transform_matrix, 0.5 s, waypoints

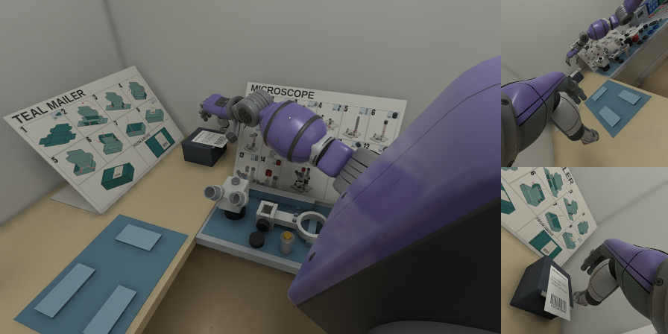R 622 -572 912, 46 -38 -80, 88 9 46, 45, tips 15 17 124, 21 77 126, 4 77 126, -13 77 122. L 603 75 979, -1 -25 -97, 6 97 -25, 65, tips 15 -7 124, 21 -87 125, 4 -87 125, -13 -87 122. Base. Head -56 38. Camera 152 -72 1265, 44 -66 -61, -83 -56 0
right matrix: 0.107 0.882 0.459 0.622 0.919 0.088 -0.384 -0.572 -0.379 0.463 -0.801 0.912; gripper: 0.045; thumb: 0.015 0.017 0.124; index: 0.021 0.077 0.126; middle: 0.004 0.077 0.126; ring: -0.013 0.077 0.122
left matrix: -0.998 0.061 -0.014 0.603 0.062 0.965 -0.253 0.075 -0.001 -0.254 -0.967 0.979; gripper: 0.065; thumb: 0.015 -0.007 0.124; index: 0.021 -0.087 0.125; middle: 0.004 -0.087 0.125; ring: -0.013 -0.087 0.122
base: 0.000 0.000 0.000
head: -0.979 0.661

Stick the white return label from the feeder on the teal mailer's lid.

right matrix: 0.129 0.881 0.454 0.624 0.914 0.072 -0.400 -0.578 -0.385 0.467 -0.796 0.908; gripper: 0.046; index: 0.021 0.076 0.126; ring: -0.013 0.078 0.122
left matrix: -0.998 0.061 -0.015 0.603 0.062 0.965 -0.254 0.075 -0.001 -0.254 -0.967 0.979; index: 0.021 -0.086 0.125
head: -0.978 0.661
